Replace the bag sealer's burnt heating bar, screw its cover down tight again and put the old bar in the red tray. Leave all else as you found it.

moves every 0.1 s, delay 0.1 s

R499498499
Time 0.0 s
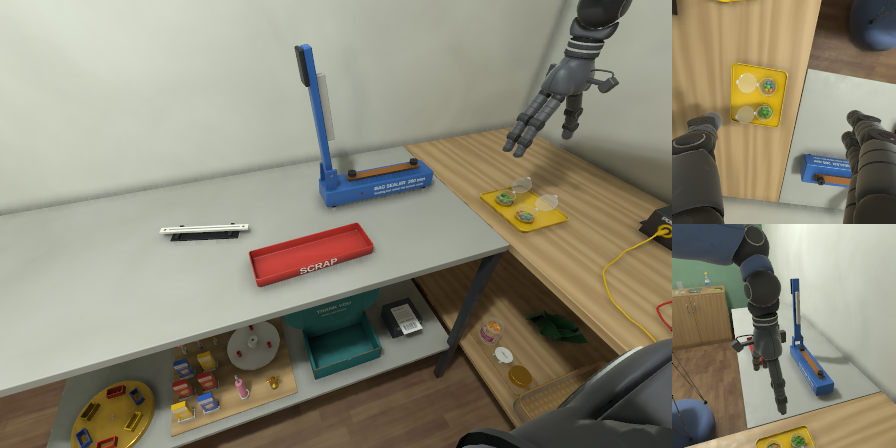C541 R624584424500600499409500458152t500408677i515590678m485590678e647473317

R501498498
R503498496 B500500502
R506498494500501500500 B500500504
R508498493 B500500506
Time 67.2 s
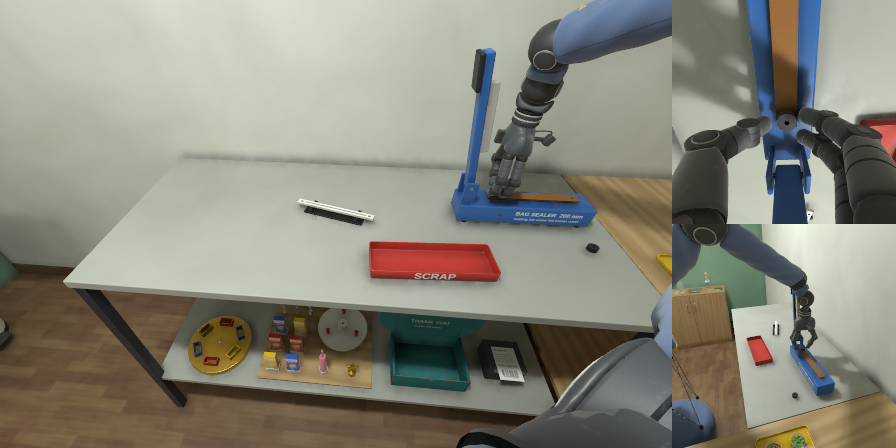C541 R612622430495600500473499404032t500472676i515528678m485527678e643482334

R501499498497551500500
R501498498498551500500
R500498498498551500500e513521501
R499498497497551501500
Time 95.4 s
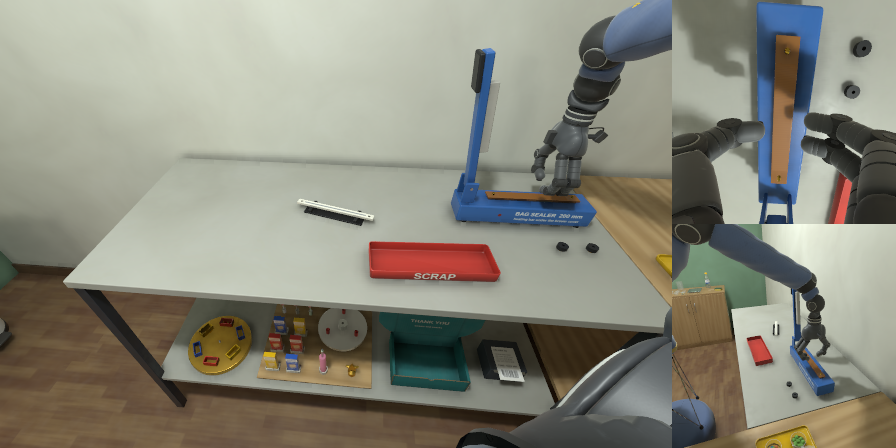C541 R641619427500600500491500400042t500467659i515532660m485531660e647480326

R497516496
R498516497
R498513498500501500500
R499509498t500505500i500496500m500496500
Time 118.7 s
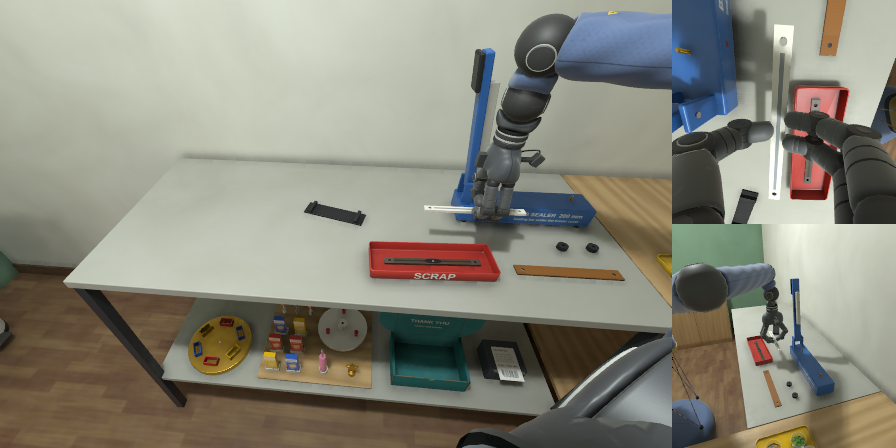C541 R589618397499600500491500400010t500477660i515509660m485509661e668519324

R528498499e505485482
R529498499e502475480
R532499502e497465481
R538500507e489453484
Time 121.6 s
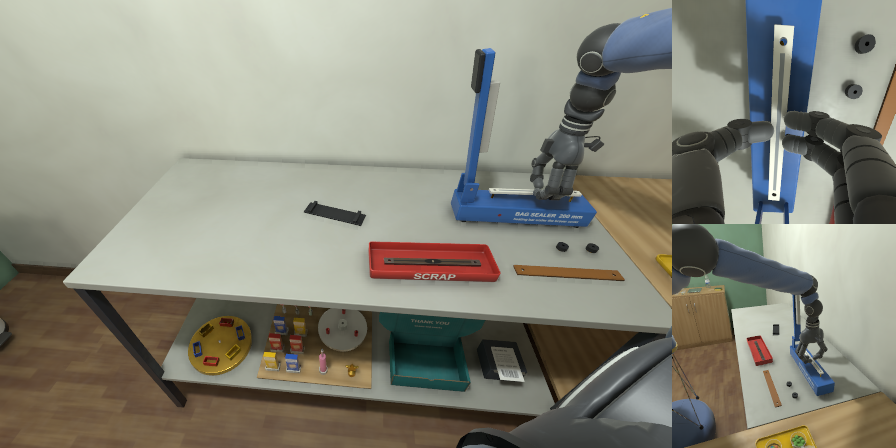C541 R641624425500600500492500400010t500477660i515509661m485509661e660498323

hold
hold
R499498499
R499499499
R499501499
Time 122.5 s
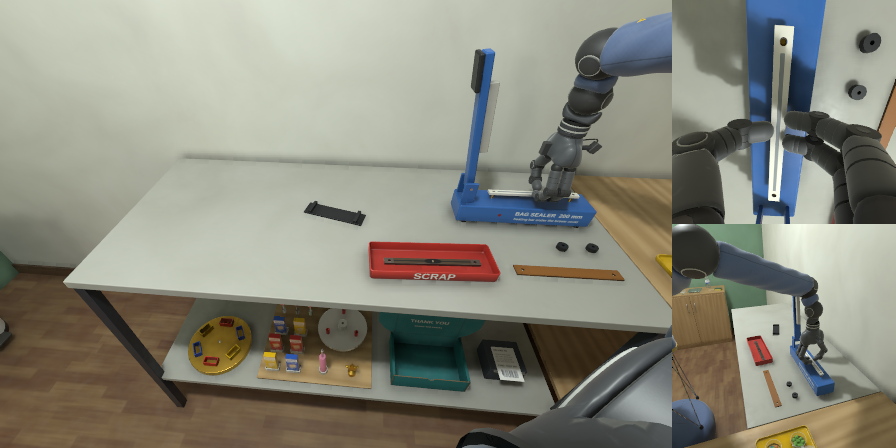C541 R640626425500600500492500400010t500477660i515509661m485509661e660499324

R499503498
R500503499
R500503499i500498500m500490494
R499502499
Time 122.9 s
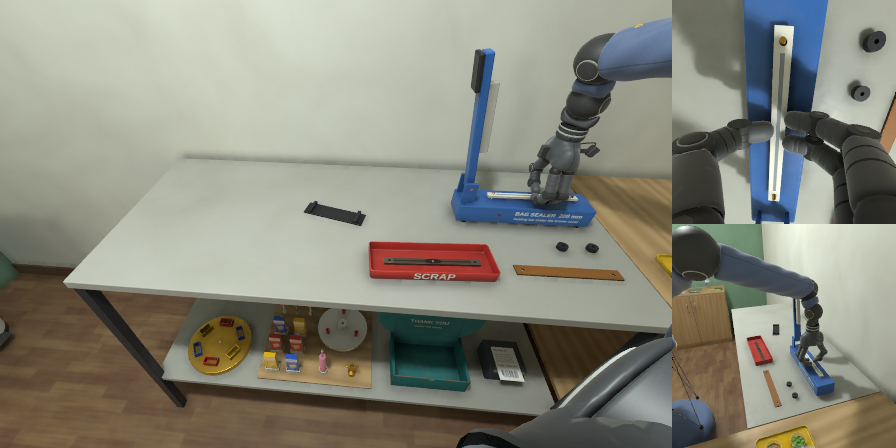C541 R640628425500600500492500400010t500477660i515509661m485509661e661500324

R499502498
R499502498
R500502499
hold
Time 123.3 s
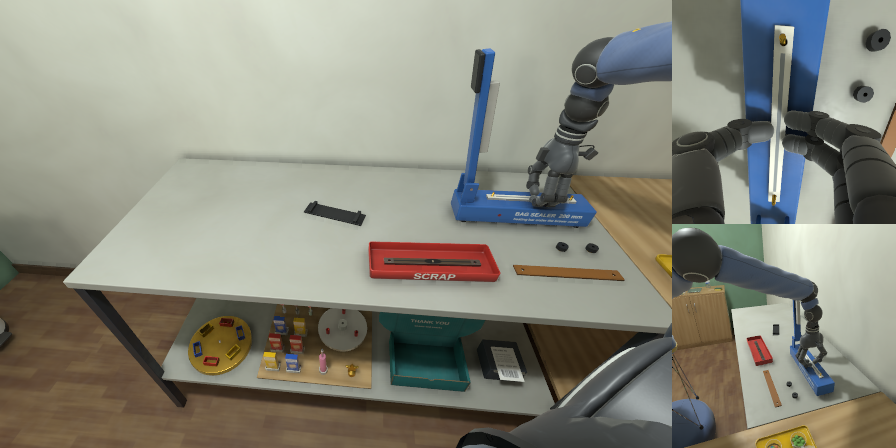C541 R640630425500600500492500400010t500477660i515510661m485509661e661501325

R500498499
hold
hold
R499498498
hold
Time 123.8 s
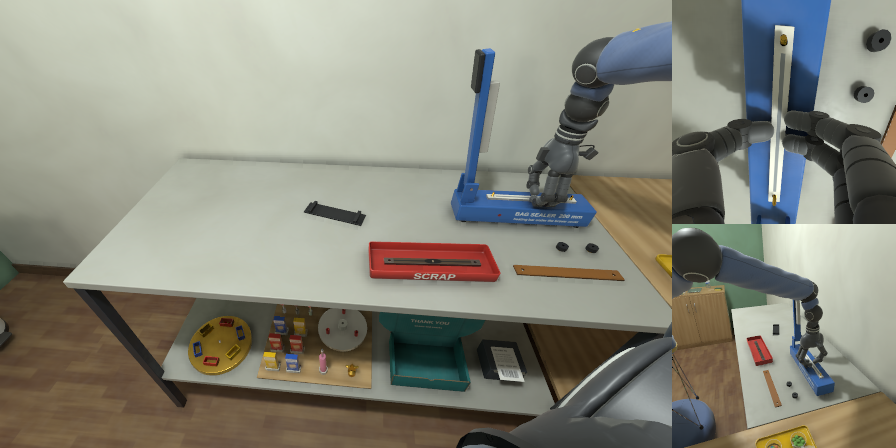C541 R641630425500600500492500400010t500477660i515510662m485509661e661501325

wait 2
Rt500504498i500499499m500495497
Rt500499500i500501500m500501500
Rt500498500i500502500m500502500
Rt500497500i500503500m500503500
Rt500494500i500510500m500510500
Rt500491499i500515499m500516499
Rt500496499m500513499
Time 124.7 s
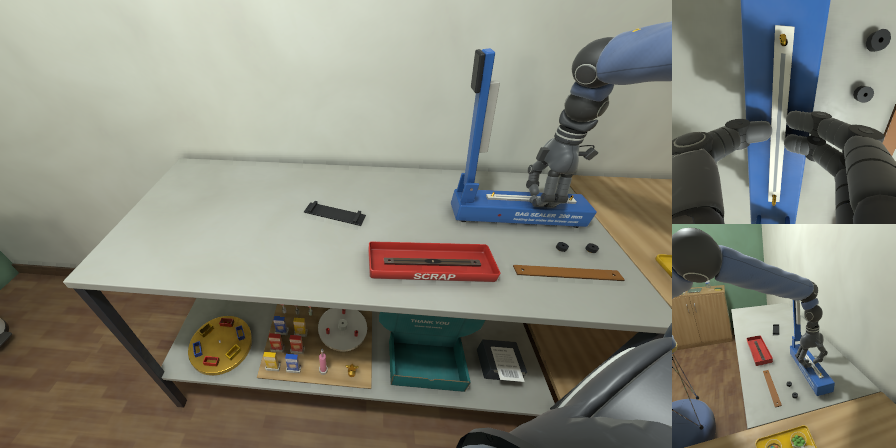C541 R640630425500600500492500400016t500474660i515513661m485513661e661501325

Rt500501499
Rt500504500
R500497498
hold
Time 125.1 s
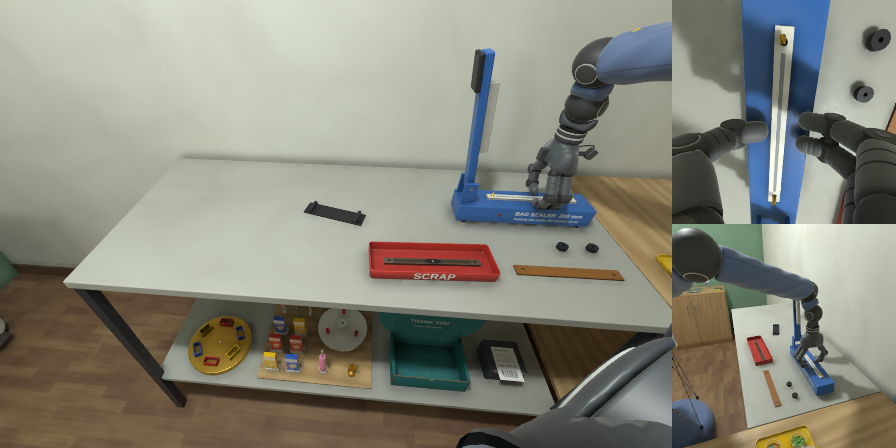C541 R640630425500600500492500400032t500470658i515525661m485525660e661501325

hold
hold
R499489499
R499480498t500496500i500504500m500504500
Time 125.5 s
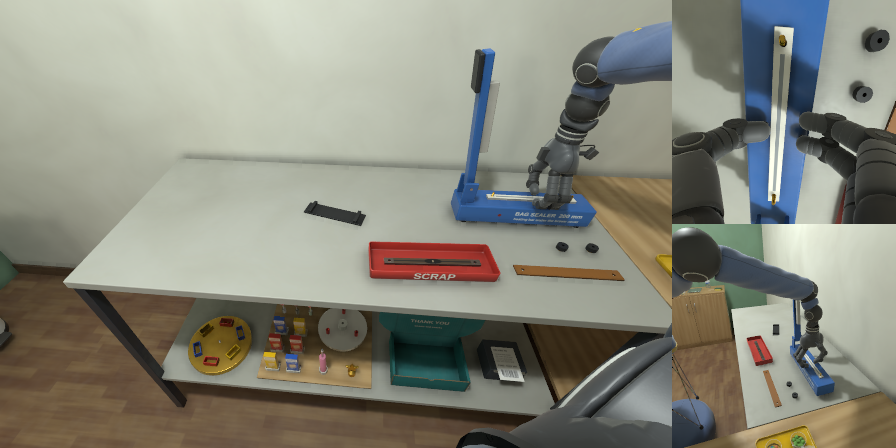C541 R641630425500600500492500400031t500473659i515526661m485526660e661501324

R499477496t500494500i500506500m500506500
R499481493t500495500
R500488486
R500495476
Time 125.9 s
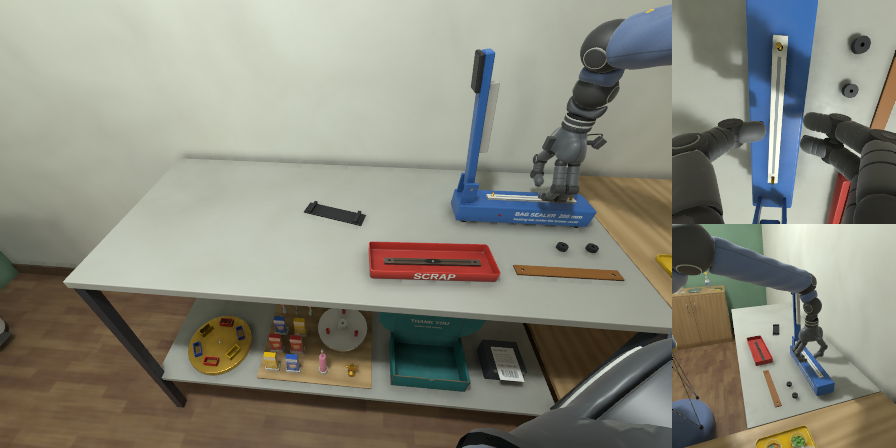C541 R640622424500600500492500400040t500468659i515531661m485530661e661497322

R499498464e501479478
R499498454e496466472
R498496447e501473466
R498498445
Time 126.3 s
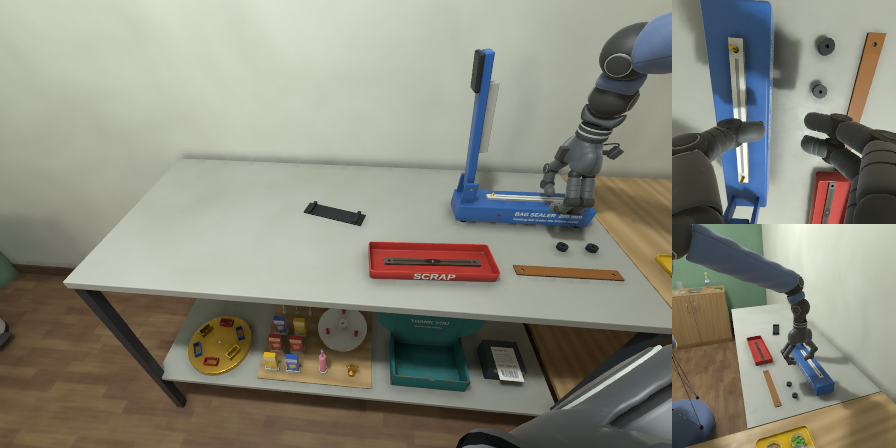C541 R640621407500600500491500400042t500467659i515532661m485531661e661488311

R499499447
R500500449
R501504452
R502511457
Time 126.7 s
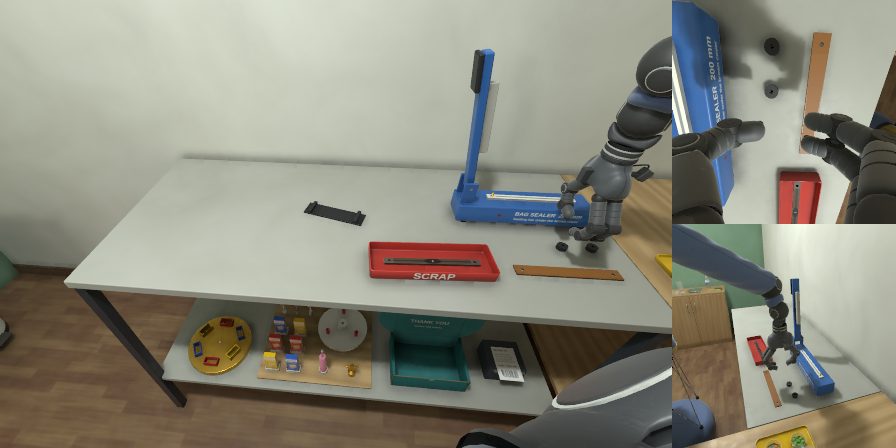C540 R640622385500600501492501400042t500467659i515532661m485531661e664481293

R505521467
R507529477
R507527487
R505519494500500499500
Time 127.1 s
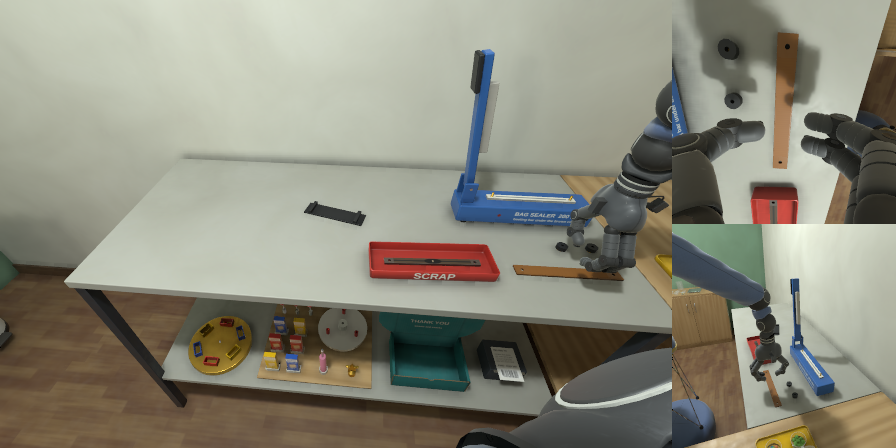C540 R642632373500600500491500400042t500467659i515532661m485532661e667481286

R502508498
hold
R499498499
hold
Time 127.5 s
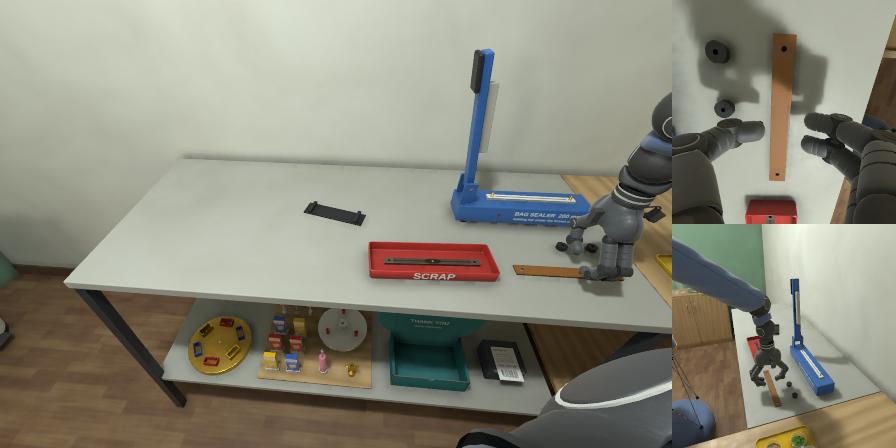C540 R643636372500600500491500400042t500467659i515532661m485531661e668483287

hold
hold
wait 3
R500506499
R500513499
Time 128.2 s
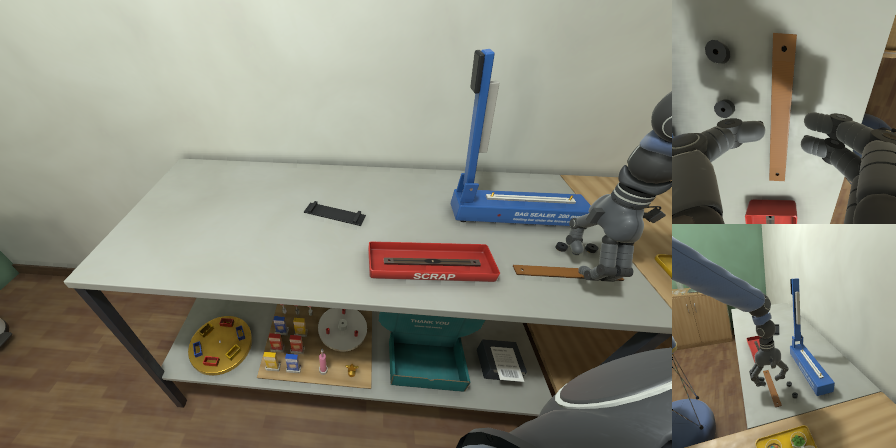C540 R643636372500600500491500400042t500467659i515532661m485531661e668483287

R499518500
R499518500
R500515499
R500510498t500506500i500495500m500495500
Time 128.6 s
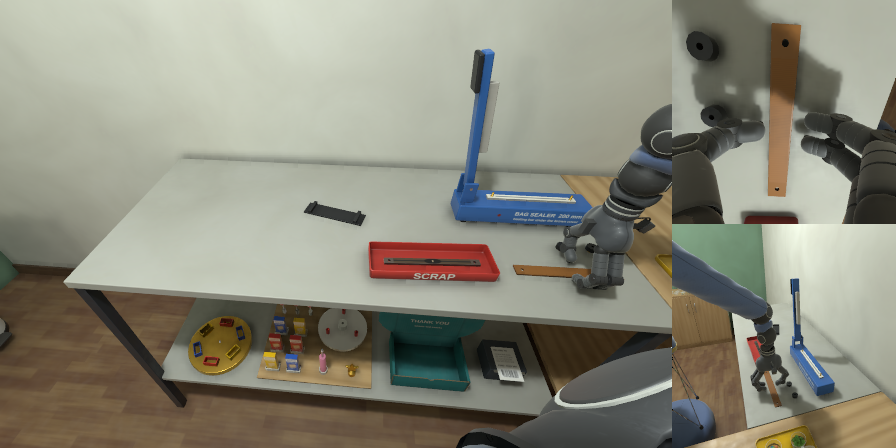C540 R643644372500600500491500400042t500467659i515532661m485531661e669488290

R500505498t500507500
Ri500494500m500494500
R499499499t500498500i500494500m500494500
Ri500494500m500495500
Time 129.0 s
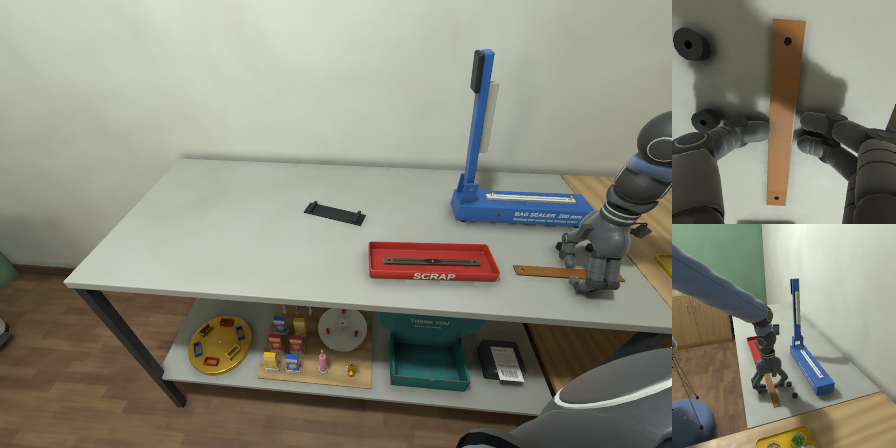C540 R643647372500600500491500400030t500473659i515527661m485526660e670489292

R499500499t500497500i500494500m500495500
R500500499i500494500m500495500
Ri500495500m500495500
Ri500495500m500495500
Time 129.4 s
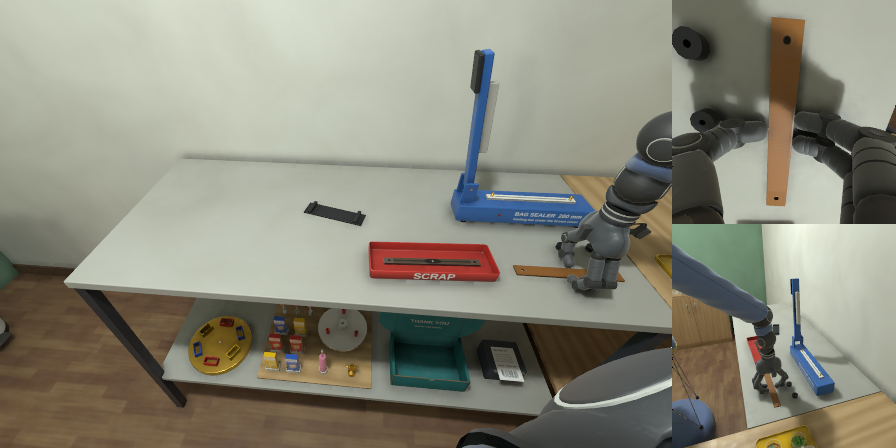C540 R643647372500600500491500400027t500470659i515519660m485520660e670490292

Ri500495500m500495500
Ri500498500m500495500
Rt500505499m500500499
Rt500507498i500499499m500500499
